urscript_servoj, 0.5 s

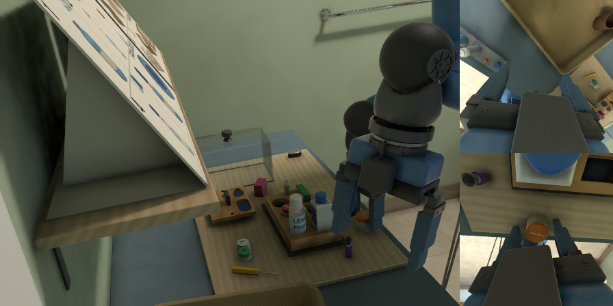R joints -5 -14 104 0 -90 11, 342 -191 838, 0 1 -100, -10 -100 -1, 58. L joints -14 28 90 0 -106 26, 612 85 1054, 20 -5 -98, 20 -98 9, 94. Torso joints 796. Base. Camera 990 422 1412, -44 -80 -41, -84 53 -12
servoj([-0.0887, -0.2505, 1.8182, 0.0057, -1.5689, 0.1850]) # right
rq_move(97) # right
servoj([-0.2406, 0.4916, 1.5633, 0.0011, -1.8475, 0.4517]) # left
rq_move(0) # left
set_torso([0.796])
set_base([0.000, 0.000, 0.0000])

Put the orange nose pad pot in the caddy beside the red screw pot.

servoj([-0.0896, -0.2527, 1.8220, 0.0056, -1.5704, 0.1852]) # right
rq_move(181) # right
set_base([0.000, 0.000, -0.0001])
